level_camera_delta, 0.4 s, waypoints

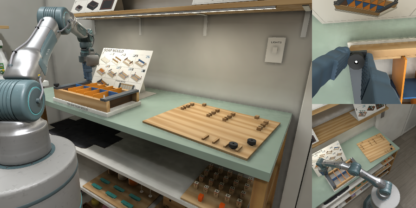R -404 261 1321, 0 100 0, 56 -1 -83, 26. Base. Camera 359, 0 30 95, 100 -1 0

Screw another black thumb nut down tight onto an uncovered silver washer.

R488500498500604501474 B500500500
